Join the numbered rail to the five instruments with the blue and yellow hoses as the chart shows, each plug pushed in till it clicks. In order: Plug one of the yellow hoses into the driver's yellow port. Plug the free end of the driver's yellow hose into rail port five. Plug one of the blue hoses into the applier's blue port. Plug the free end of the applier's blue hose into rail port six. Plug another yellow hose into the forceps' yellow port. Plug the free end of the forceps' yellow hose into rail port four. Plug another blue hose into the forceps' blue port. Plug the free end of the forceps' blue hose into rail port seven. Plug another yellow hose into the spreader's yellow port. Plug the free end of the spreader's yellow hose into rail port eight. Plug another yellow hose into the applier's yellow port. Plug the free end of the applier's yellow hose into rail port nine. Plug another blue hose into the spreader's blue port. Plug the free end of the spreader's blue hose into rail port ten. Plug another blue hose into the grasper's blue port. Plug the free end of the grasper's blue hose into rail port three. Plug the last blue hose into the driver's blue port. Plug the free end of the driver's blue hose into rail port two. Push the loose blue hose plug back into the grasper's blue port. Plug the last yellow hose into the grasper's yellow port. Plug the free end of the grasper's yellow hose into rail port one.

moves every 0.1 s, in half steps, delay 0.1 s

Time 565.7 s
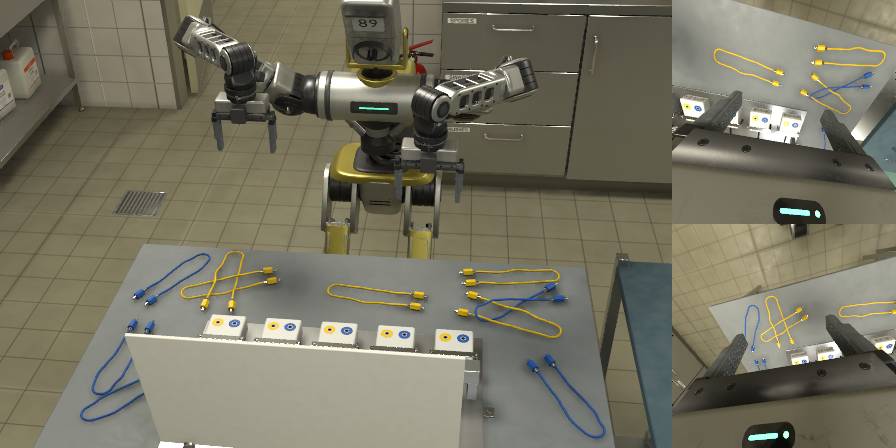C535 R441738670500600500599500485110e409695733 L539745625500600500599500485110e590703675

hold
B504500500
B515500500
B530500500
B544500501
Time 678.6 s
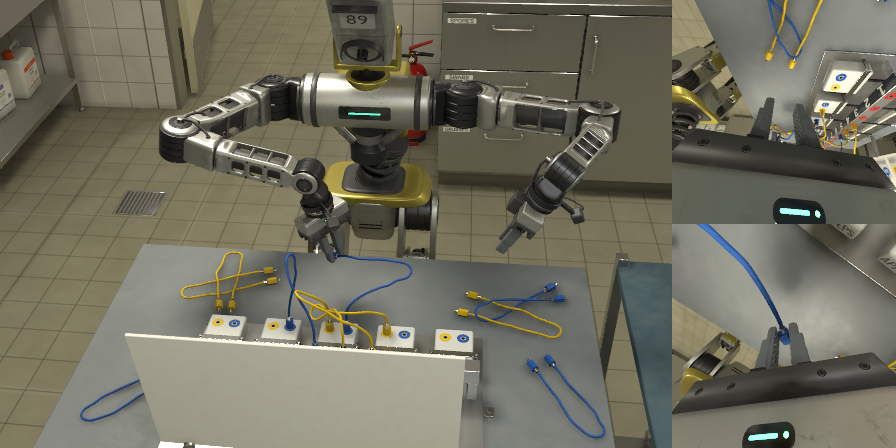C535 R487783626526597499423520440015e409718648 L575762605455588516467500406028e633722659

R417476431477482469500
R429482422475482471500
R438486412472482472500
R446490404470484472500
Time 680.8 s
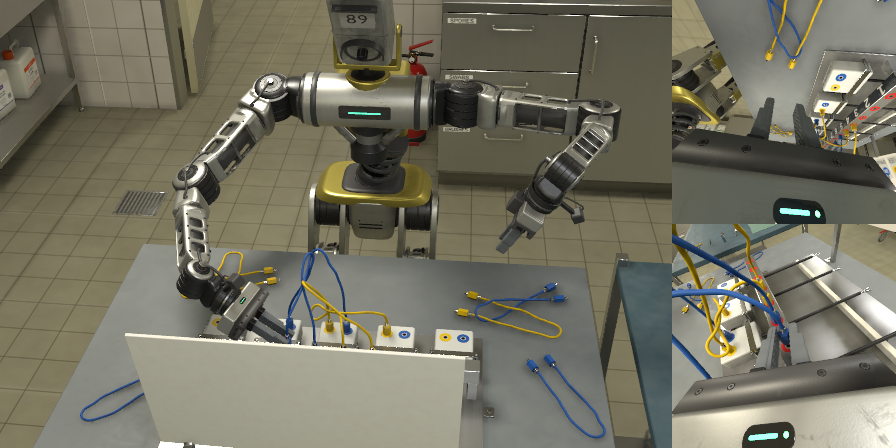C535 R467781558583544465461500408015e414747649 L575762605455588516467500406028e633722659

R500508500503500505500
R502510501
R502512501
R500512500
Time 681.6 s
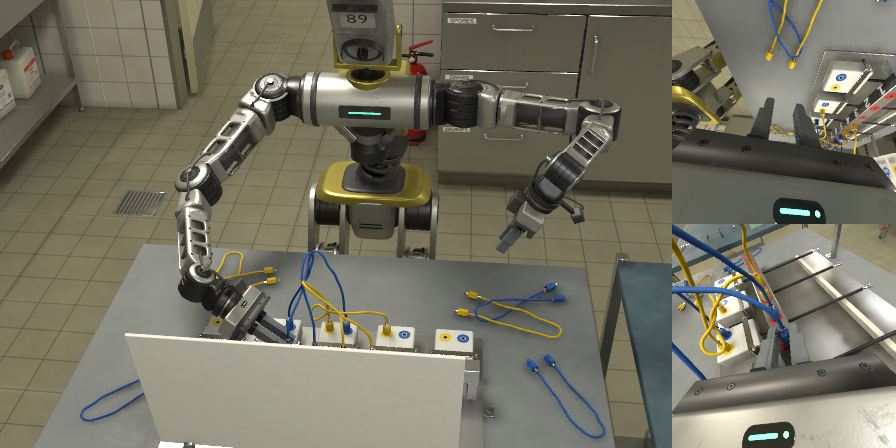C535 R467784558582545465461500408015e415748648 L575762605455588515467500406028e633722659

R495526503
R495530503
R495534503
R495538503
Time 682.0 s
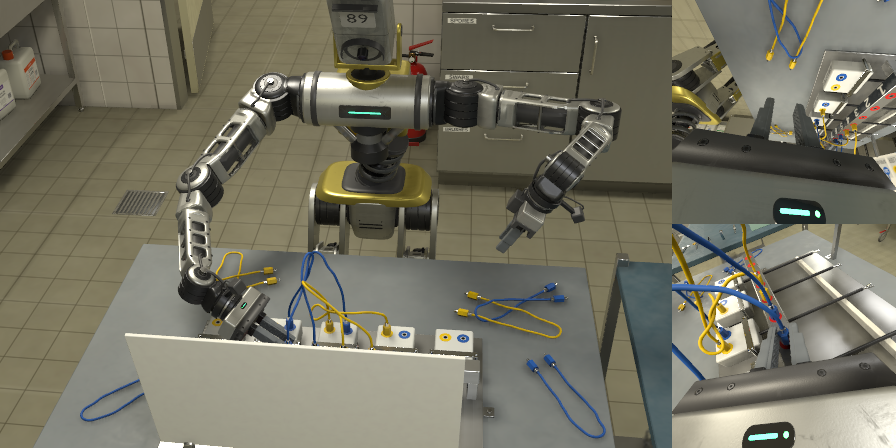C535 R467785558583544465461500408016e416749648 L575762605455588515467500406028e633722659

R495534503
R495540503
R495544503506500508500
R499504498502500501500
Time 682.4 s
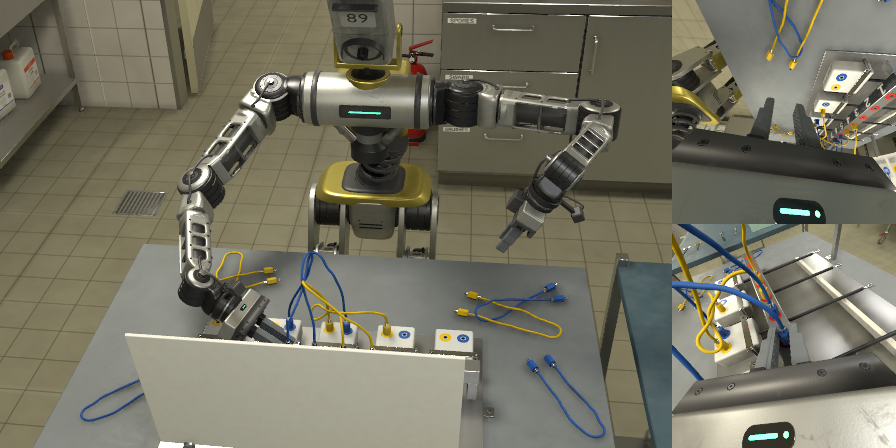C535 R467785558583543465461499408015e416750648 L575762605455588515467500406028e633722659

hold
hold
hold
hold
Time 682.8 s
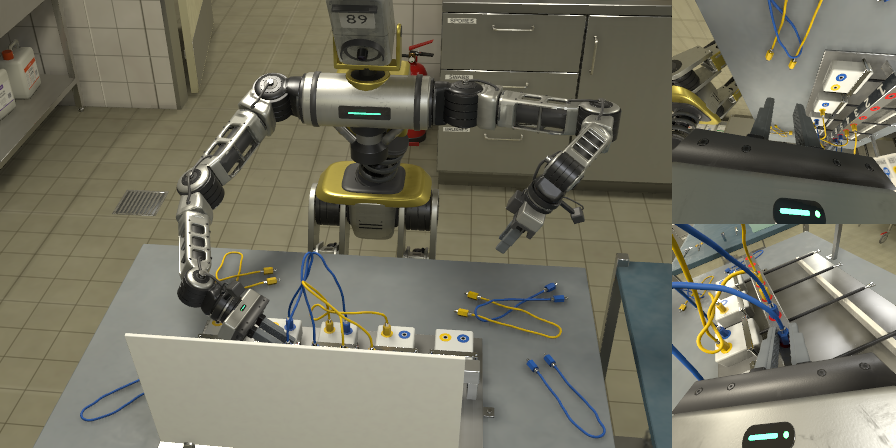C535 R467785558583543465461500408015e416750648 L575762605455588516467500406028e633722659

hold
R499508498
R499510498
hold
R499512498
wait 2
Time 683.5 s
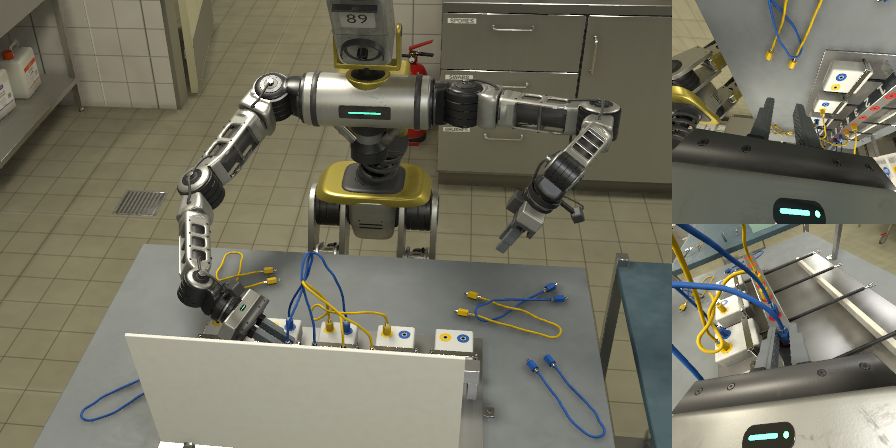C535 R467785558584542465461500408015e416750648 L575762605455588515467500406028e633722659

R499506498
R499502498499502502513
hold
hold
hold
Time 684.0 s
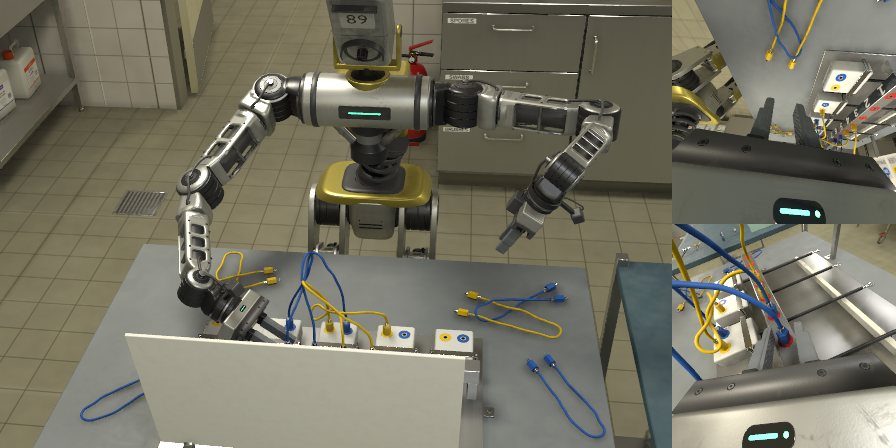C535 R467785558583543464461500408028e416750648 L575762605455588516467500406028e633722659

R498498499
R489494503
R477488509
R461474517
R446460523
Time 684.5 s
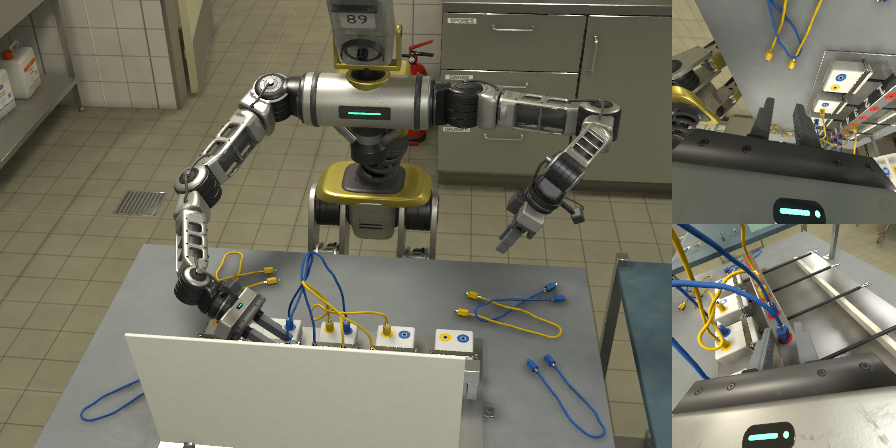C535 R463783559583543464461500408028e412749651 L575762605455588516467500406028e633722659

R437446527
R435436529500498500500
R439438530497496503500
R444448531493494511497
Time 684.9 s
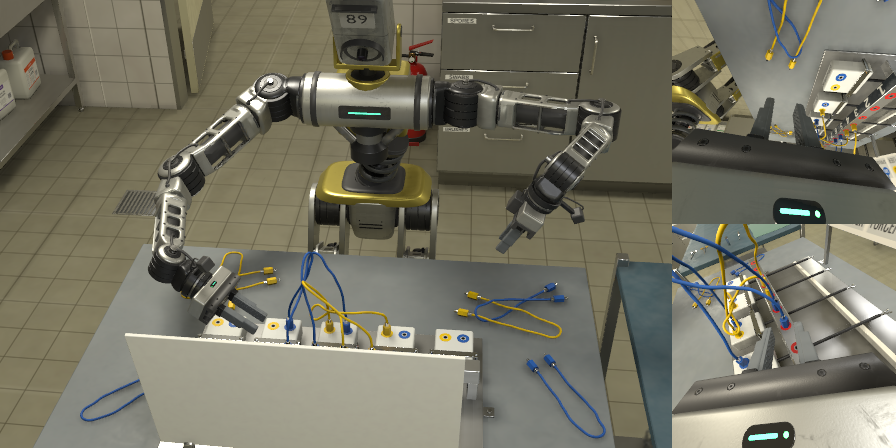C535 R450771565583543464461499408028e402743658 L575762605455588516467500406028e633722659

R456470534484488521500
R468490537476480529500
R477512542470474538500
R481524543466470543500
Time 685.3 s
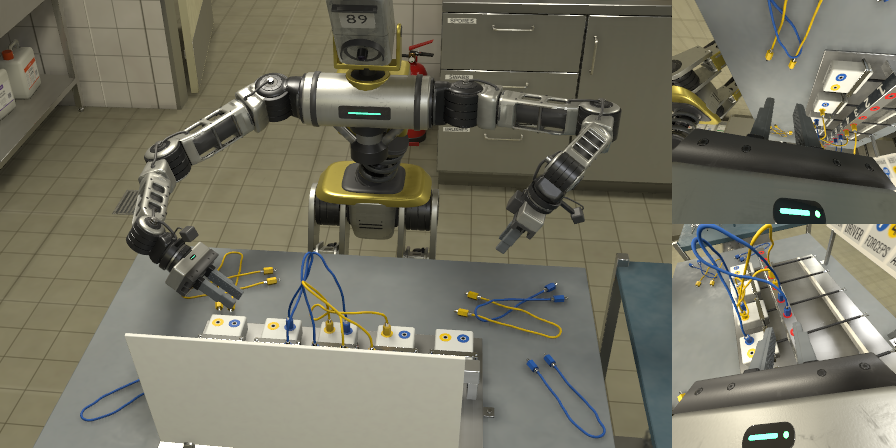C535 R441766573578553467474479406025e395738665 L575762605455588516467500406028e633722659

R482528545466466545500
R482528545466462545500
R482528545468460543500
R482528545472458544500
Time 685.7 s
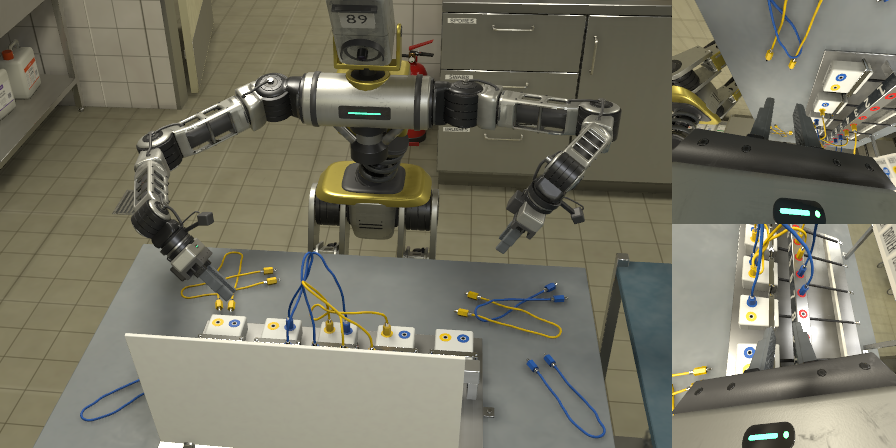C535 R437772583565569469511451413025e390737672 L575762605455588516467500406028e633722659

R482528545474456543500e486486523
R482528545477454542500e485482525
R482526545479452542500e488486522
R482526545481450541500 L500500500
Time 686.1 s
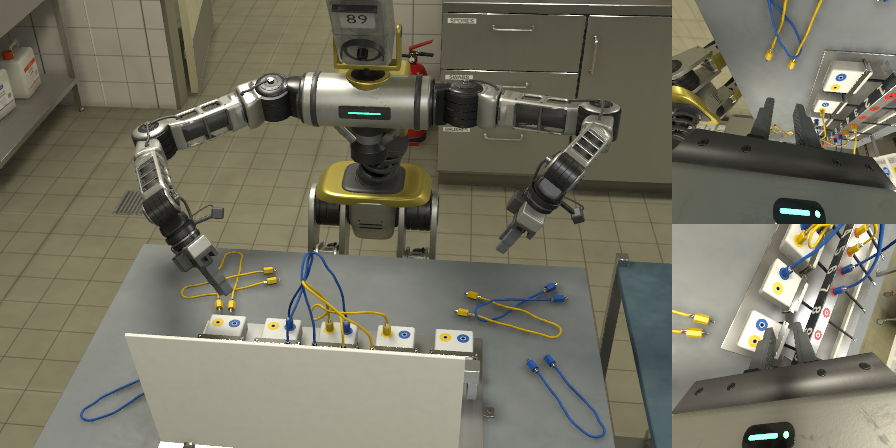C535 R433778593549583474555447435025e387734678 L575762605455588516467500406028e633722659

R482526545486448540500
R482526545488446540500
R482526545490446539500
R480526546494446538500
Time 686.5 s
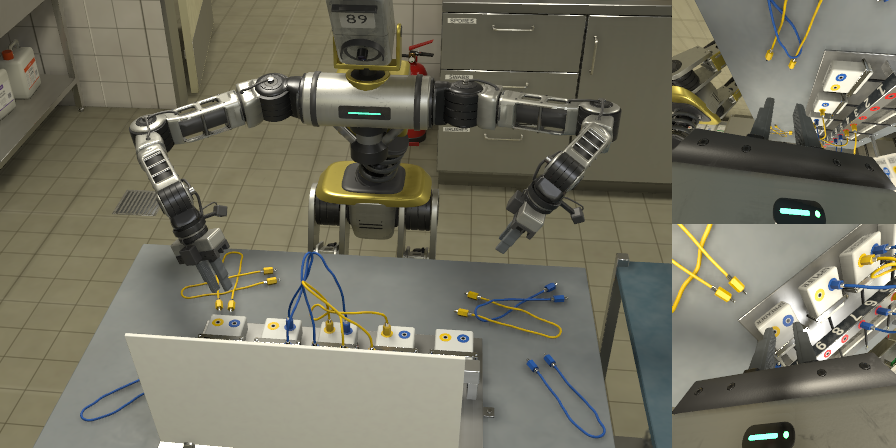C535 R429784603531593480589464471025e385733682 L575762605455588516467500406028e633722659

R480524546497444536500
R480524546500444533500
R482526545501452529500
R485528544502462523500
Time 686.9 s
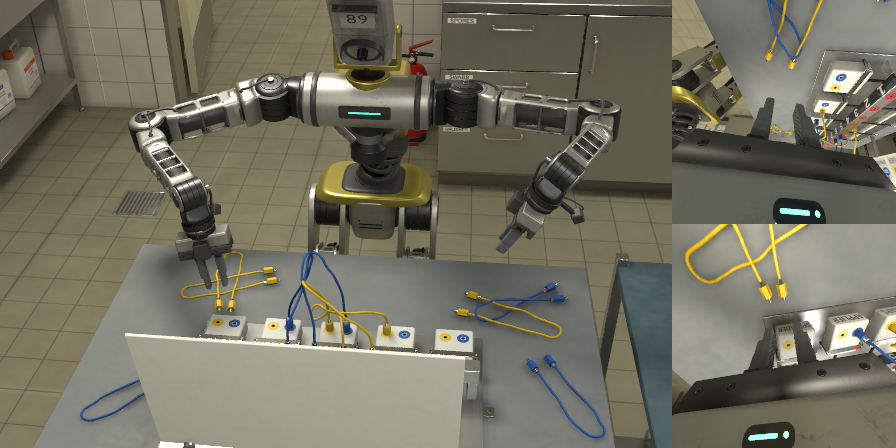C535 R424789613512598487599489512025e384732685 L575762605455588516467500406028e633722659

R489528534502474515500
R492528525502486509500
R495524513501494504500
R499520504
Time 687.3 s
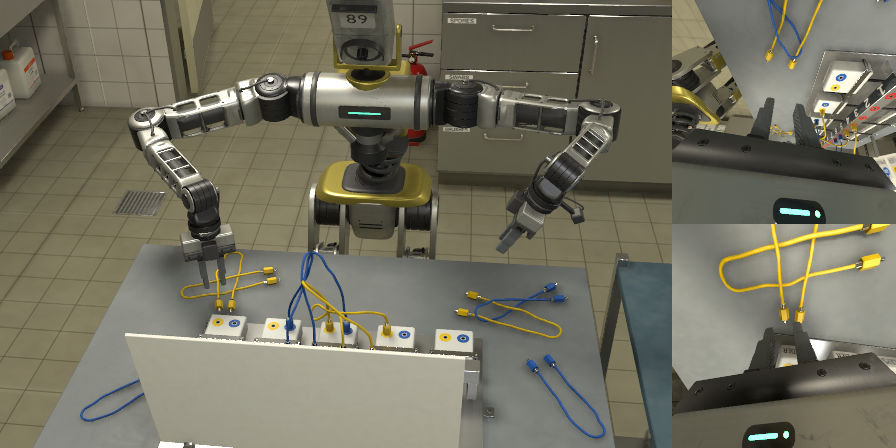C535 R422795620504599489596499529025e383733688 L575762605455588516467500406028e633722659

R501514498
R501508498
R500504500
hold
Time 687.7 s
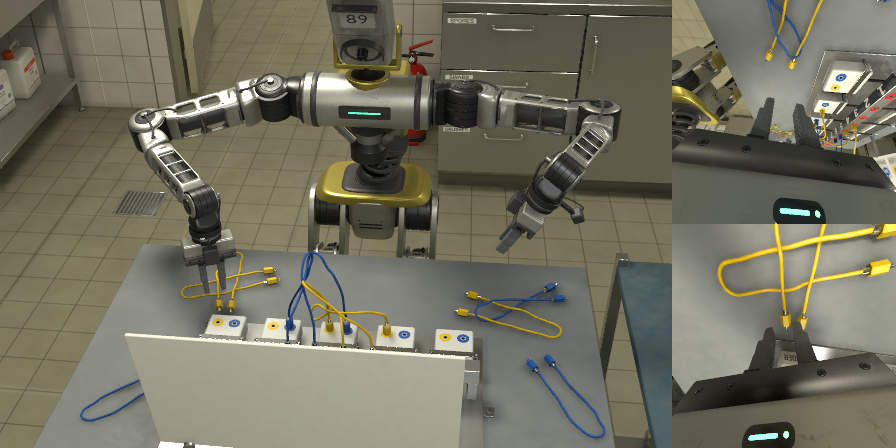C535 R422798620504599490596500529025e384733688 L575762605455588516467500406028e633722659

hold
R501508498496506499500
R501518498490512497500
R501526498488516497500
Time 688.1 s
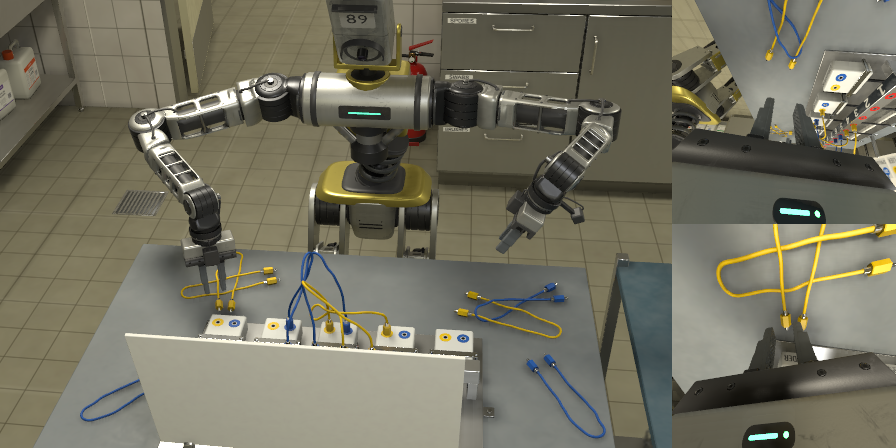C535 R422799620504599488596500527025e384734688 L575762605455588516467500406028e633722659

R501530498490516497500
R500528500494510498500
R500524500496504499500
R498520499
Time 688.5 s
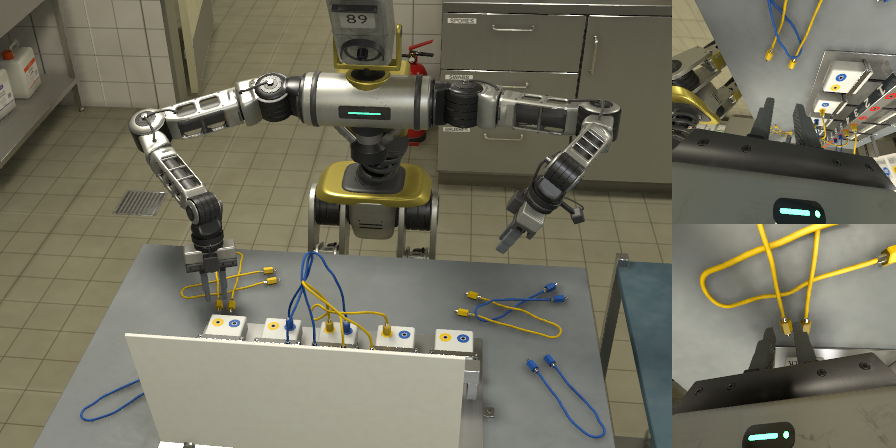C535 R422806620504598481599499517025e383735690 L575762605455588516467500406028e633722659

R500518500
R500512500
R500508500500500500475
hold
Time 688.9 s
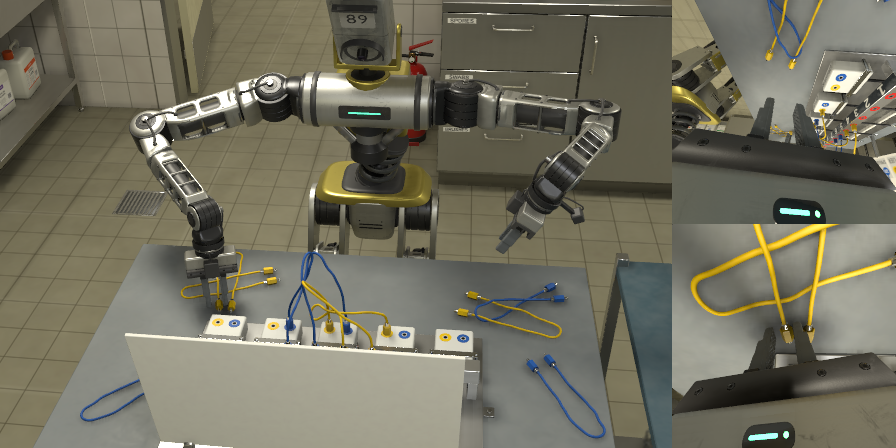C535 R422809620504598480599499517023e383736690 L575762605455588516467500406028e633722659

hold
hold
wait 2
R500494500
R500484500
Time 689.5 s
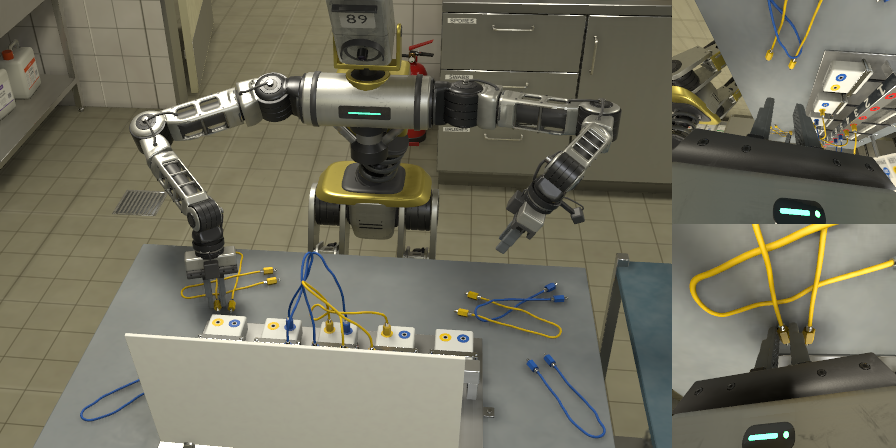C535 R422809620504598480599499516015e383736690 L575762605455588516467500406028e633722659

R501462502
R502440509
R502418515
R503400519496500499500
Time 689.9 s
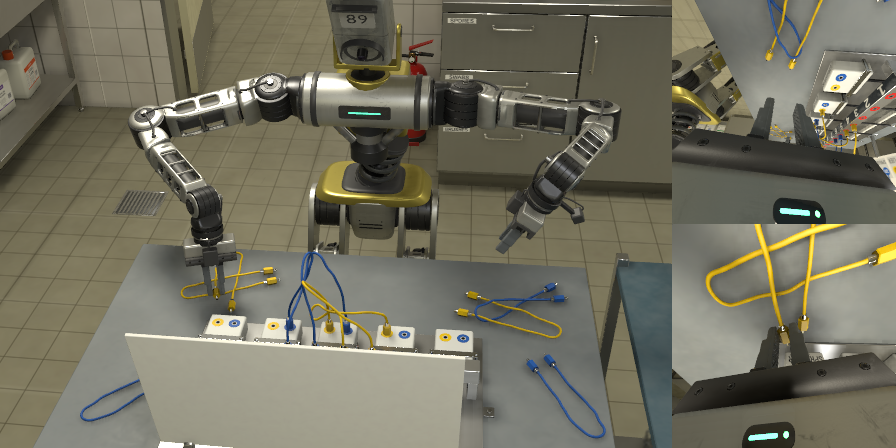C535 R422796622504598480599500516015e382732693 L575762605455588516467500406028e633722659

R505390522490500499500
R506384524486500498500
R506382524481500495500
R505380522474500495500
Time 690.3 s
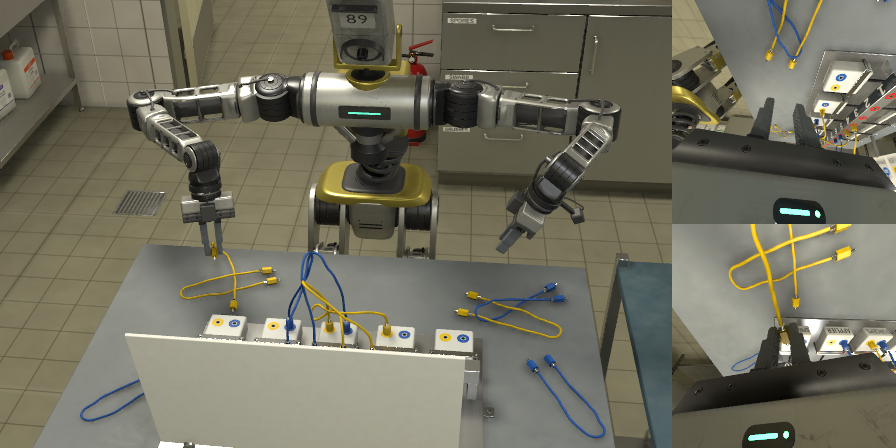C535 R423771627505595469599500516015e381725704 L575762605455588516467500406028e633722659

R505378522472500495500
R507378520470500494500
R506380518470500494500
R505382514472500495500
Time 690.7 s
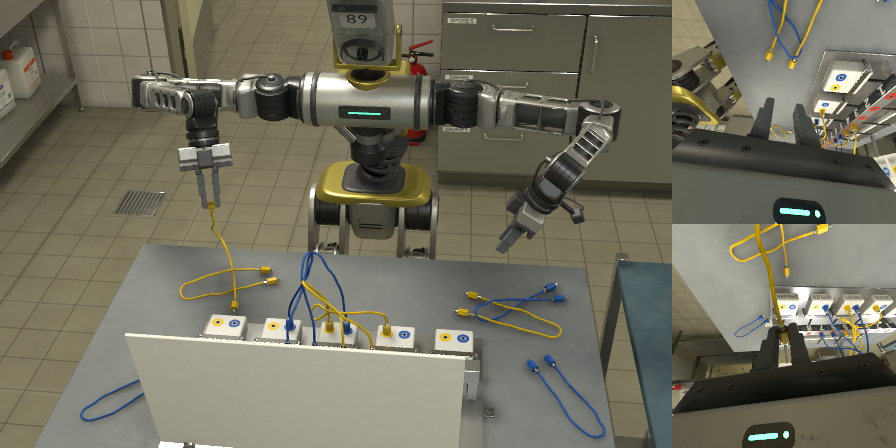C535 R424743632508585448599500516015e381721716 L575762605455588516467500406028e633722659

R504380509473500493500
R502378507473500493500
R502376507472500495500
R504374507472500497500
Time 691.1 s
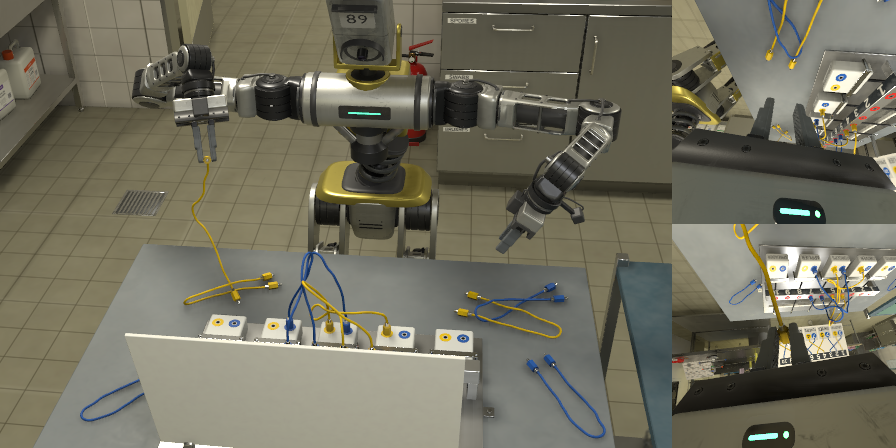C535 R425720634511574434599499516015e382720717 L575762605455588516467500406028e633722659

R505372505470500494500e498486458
R503374505470500494500e501476455
R502384507474500495500e501472455
R502400507476502496500
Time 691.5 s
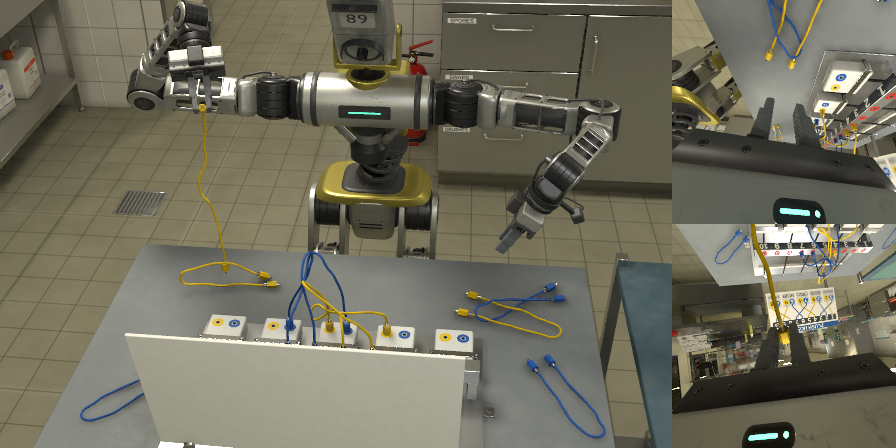C535 R426689636514556418599499517015e381715705 L575762605455588516467500406028e633722659

R501428502482502497500
R499456502490500499500
R500480500
R500494500498500499500
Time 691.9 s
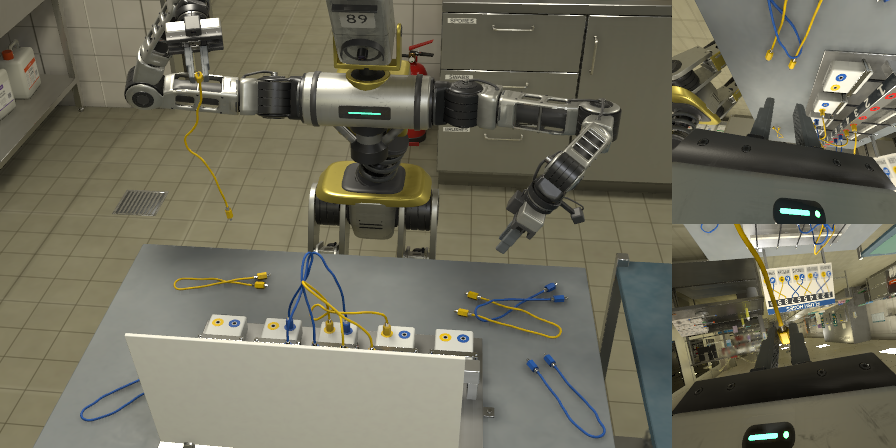C535 R426678636514548414599500516015e382711700 L575762605455588516467500406028e633722659

R500500500
hold
hold
hold
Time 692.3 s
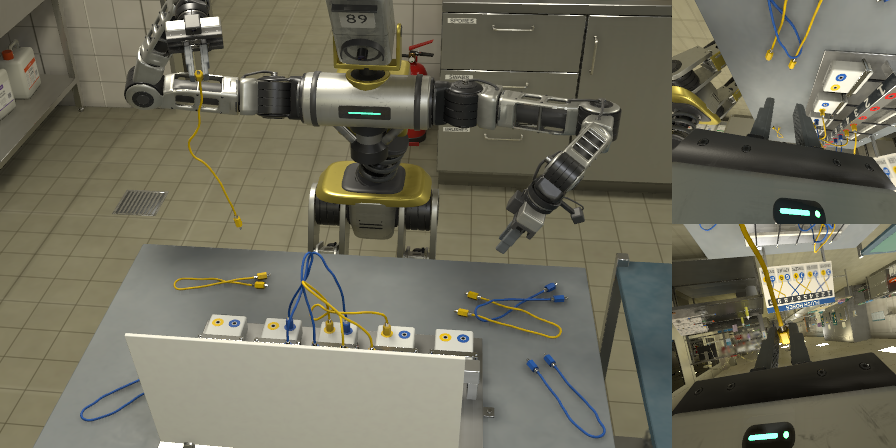C535 R426678636514548413599500516015e382712700 L575762605455588516467500406028e633722659

hold
hold
hold
hold
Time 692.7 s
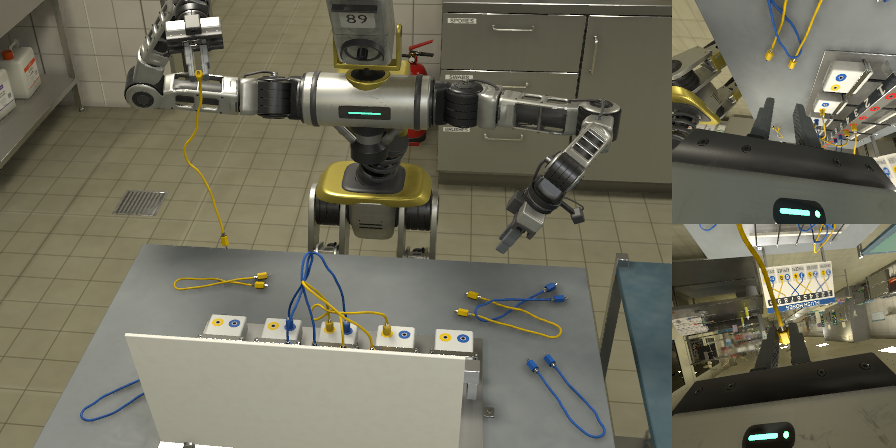C535 R426678636514548413599500516015e382712700 L575762605455588516467500406028e633722659

hold
hold
hold
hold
